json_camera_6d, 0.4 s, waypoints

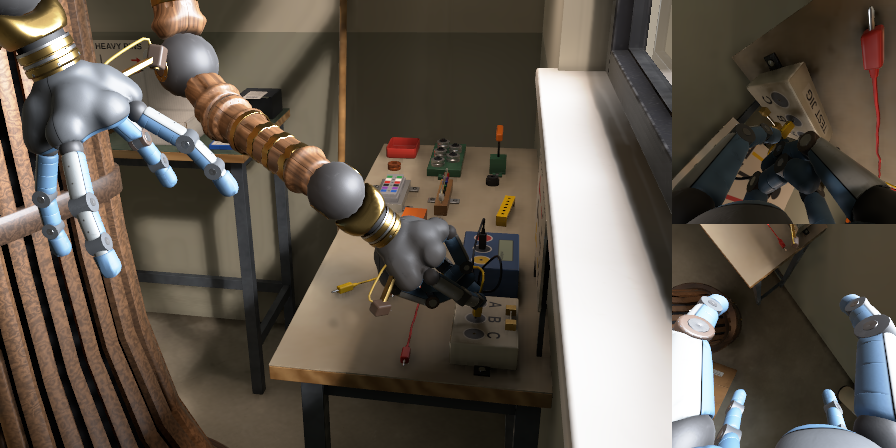R -224 -12 858, 38 83 40, -7 45 -89, 195, tips 0 -110 179, 109 0 179, 0 109 179, -109 0 179. L 208 117 1155, 74 58 35, -66 72 20, 0, tips 0 -25 138, 9 -10 175, 0 23 99, -10 -12 175. Camera 1507, -4 -91 -40
{"right": {"position": [-0.224, -0.012, 0.858], "rotation": [0.922, -0.311, -0.231, -0.069, 0.455, -0.888], "gripper": 0.195, "thumb": [0.000, -0.110, 0.179], "index": [0.109, 0.000, 0.179], "middle": [0.000, 0.109, 0.179], "ring": [-0.109, 0.000, 0.179]}, "left": {"position": [0.208, 0.117, 1.155], "rotation": [0.135, 0.375, -0.917, -0.663, 0.722, 0.198], "gripper": 0.000, "thumb": [0.000, -0.025, 0.138], "index": [0.009, -0.010, 0.175], "middle": [0.000, 0.023, 0.099], "ring": [-0.010, -0.012, 0.175]}}

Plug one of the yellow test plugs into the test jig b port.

{"right": {"position": [-0.223, -0.012, 0.857], "rotation": [0.923, -0.308, -0.230, -0.070, 0.454, -0.888], "gripper": 0.195, "thumb": [0.000, -0.110, 0.179], "index": [0.109, 0.000, 0.179], "middle": [0.000, 0.109, 0.179], "ring": [-0.109, 0.000, 0.179]}, "left": {"position": [0.209, 0.133, 1.167], "rotation": [0.135, 0.381, -0.915, -0.681, 0.706, 0.194], "gripper": 0.000, "thumb": [0.000, -0.034, 0.122], "index": [-0.005, 0.003, 0.168], "middle": [0.000, 0.024, 0.107], "ring": [0.004, 0.002, 0.169]}}
